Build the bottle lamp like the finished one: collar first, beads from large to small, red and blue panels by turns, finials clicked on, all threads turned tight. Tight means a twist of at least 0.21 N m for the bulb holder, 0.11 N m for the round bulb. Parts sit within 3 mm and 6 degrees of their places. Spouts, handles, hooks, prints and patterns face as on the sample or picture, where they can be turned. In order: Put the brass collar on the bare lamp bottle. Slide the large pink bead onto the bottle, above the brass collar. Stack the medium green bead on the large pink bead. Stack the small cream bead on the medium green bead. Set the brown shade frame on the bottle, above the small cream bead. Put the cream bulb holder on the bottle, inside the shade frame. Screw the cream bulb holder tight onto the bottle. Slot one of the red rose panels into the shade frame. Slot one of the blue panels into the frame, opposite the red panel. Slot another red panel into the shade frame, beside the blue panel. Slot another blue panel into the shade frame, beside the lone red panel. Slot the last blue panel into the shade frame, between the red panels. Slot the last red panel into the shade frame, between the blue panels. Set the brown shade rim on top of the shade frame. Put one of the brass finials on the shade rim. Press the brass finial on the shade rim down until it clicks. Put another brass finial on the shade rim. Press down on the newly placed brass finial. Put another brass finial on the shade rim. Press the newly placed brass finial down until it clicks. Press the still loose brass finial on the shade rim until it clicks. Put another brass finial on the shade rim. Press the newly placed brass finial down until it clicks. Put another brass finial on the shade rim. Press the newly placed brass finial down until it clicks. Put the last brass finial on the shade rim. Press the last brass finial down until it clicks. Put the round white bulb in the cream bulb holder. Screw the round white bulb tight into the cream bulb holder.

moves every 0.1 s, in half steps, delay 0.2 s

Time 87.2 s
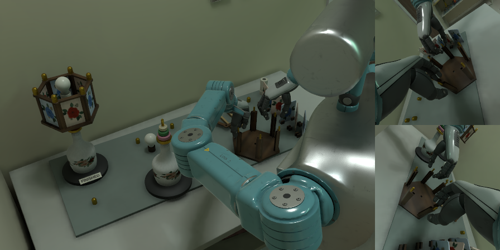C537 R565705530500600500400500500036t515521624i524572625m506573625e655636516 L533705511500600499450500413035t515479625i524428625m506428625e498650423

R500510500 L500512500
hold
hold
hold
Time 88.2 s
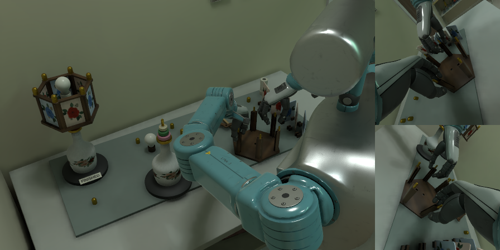C537 R565708530500600500400500500023t515528624i524566625m506566625e655636517 L533708511500600500450500413023t515472625i524433625m506434626e499652423

Rt500504500i500495500m500495500 Lt500495500i500505500m500506500
Rt500505500i500495500m500495500 Lt500495500i500505500m500506500
Rt500505500i500494500m500495500 Lt500495500i500505500m500503500
Rt500501500i500494500m500495500 Lt500500499i500505500m500500499
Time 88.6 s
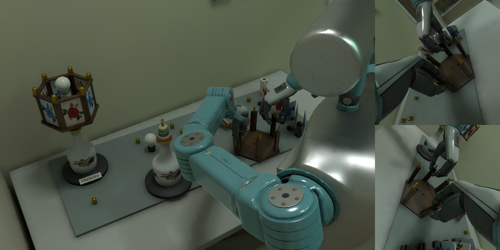C537 R565708530500600500400500500013t515532625i524560626m506561625e655636517 L533708511500600500450500413012t515467625i524438625m506440626e499652423

Ri500494500m500501500 Li500505500
Rt500503499i500498499m500498499 Li500505500
Rt501511497i499497498m500496498 Li500505500
Rt501517495i498495497m500492497 Lt500497499i500501499m500502499
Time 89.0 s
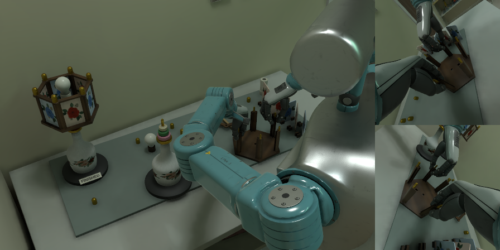C537 R565708530500600500400500500009t515533625i524554626m506559626e655636517 L533708511500600500450500413009t516467624i524445626m507440625e499652423

Rt501515496 Lt500490497i499504498m500505498
R500500500 Lt501483495i498506497m499507497
Rt501513496 Lt502482494i498508497m499507497
Lt501486495i498507497
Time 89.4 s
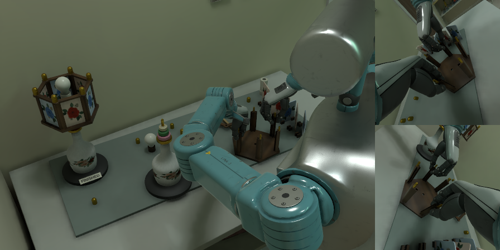C537 R565708530500600500400500500006t515535625i524554625m507558626e655636517 L532708511500600500450500413007t515466624i524446625m507442625e499652423

Lt501489497i499506498m500505498
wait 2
R500494500 L502494501
R500486500 L500484500
R496470499 L497470497
R489458494 L492458494
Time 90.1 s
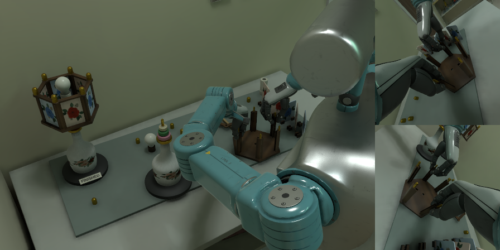C537 R565707530500600500400500500006t515535625i524554625m507558626e655636516 L533706511500600500450500413006t515465624i524446625m506442625e499651423

R477448484 L479448485e467468486
R463440475t501514495m499492496 L463440475t501487496
R448434466t501516494i499494498m499491496 L449436464t501485495i498507497m500506498
R440432459500498500500 L442432458t501484494i498508497m500507497
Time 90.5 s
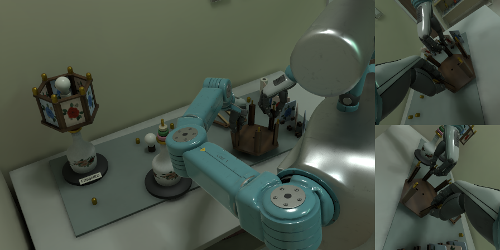C537 R560697527500600500400500500006t515535625i524554625m507558626e654636517 L528696508500600500450500413006t515465624i524446625m506442625e492645421

R439432455 L439432455500498500500t502483494
R439430455 L440432454
R440430456 L441430455e457462455
R439428458500498500500e435460527 L440428456e463460457
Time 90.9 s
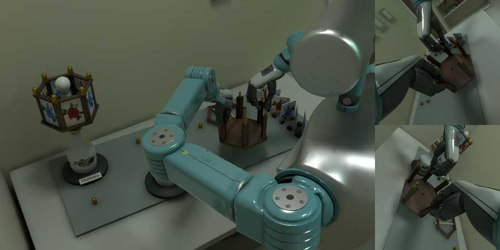C537 R548682518500600500400500499006t515535624i524554625m507558626e644632524 L516682499500600500451500413005t516465624i524446625m507442625e481639411

R439428458e430454523 L440428456500498500500e467464458
R440428459e428452519 L442428458e472468459
R438428460499498502500 L440428459e476466463
R436426461 L436428461
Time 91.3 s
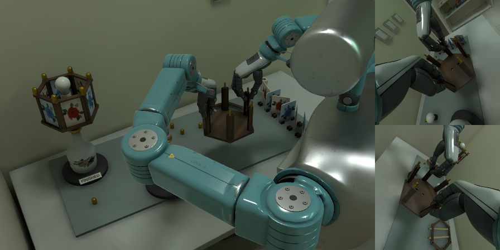C537 R533665508500600500400500498006t515535624i524554625m507558626e629623529 L502665489500600501452500412005t516465624i524446625m507442625e473631401

R435430463t501519493i498493497m499490495 L435430463498498499500
R432432463 L433432461
R428436465500498500500 L429436463
R425438465e417450482 L425440465
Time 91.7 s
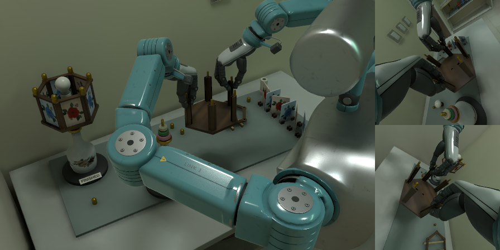C537 R519650501500600500400500497006t515535624i524554625m507558625e613613529 L488650481500600500453500412005t516465624i524446625m507442625e469625394

R421446467e415452475 L422448465
R418456467e419462473 L418456464499498502500
R419472470e417476472 L420472468
R425488475502498501500e429486473 L426488473
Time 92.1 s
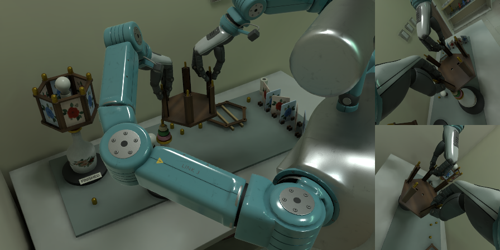C537 R505641494500600500400500497006t515535624i524554625m507558625e595604525 L473641474500600500453500412005t516465624i524446625m507442625e468620390

R443508482 L441508480
R460520488 L460520488500500500500
R479522494 L479522494
R493516499499500502500 L493516499
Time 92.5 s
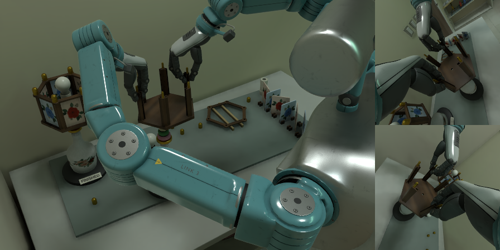C537 R492641490500600500400500496006t515535624i524554625m507558625e582602520 L460641470500600500454500411005t516465624i524446625m507442625e467620389

R500508500 L500510500
R502504501
hold
hold
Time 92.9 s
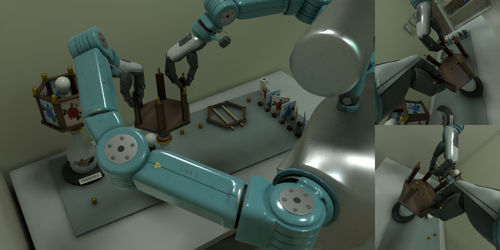C537 R491644490500600500400500496006t515535624i524554625m507558625e582604521 L460644470500600500453500411005t516465624i524446625m507442625e467622388

hold
R500508500502502501500 L499506504500502503500
R499514502502502504500 L496512505502502504500
R499516502 L497516503
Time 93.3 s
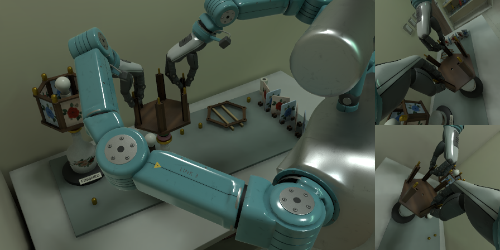C537 R491644490499600500400499496006t515535624i524554625m507558625e582604521 L459644470499600500453500412005t516465624i524446625m507442625e467622388

R500516500 L500516500
R500518500 L500516500
R500518500 L500518500
R500518500 L500520500
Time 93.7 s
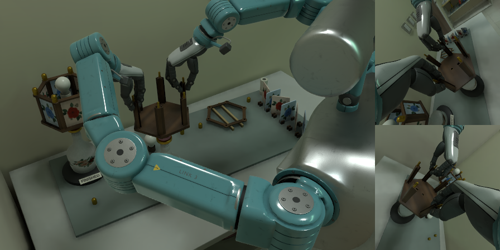C537 R491649490498600501400498497006t515535624i524554625m507558625e582605522 L459648471498600501453500412005t516465624i524446625m507442625e467624388

R500516500 L500518500
R500510500
hold
L501500498
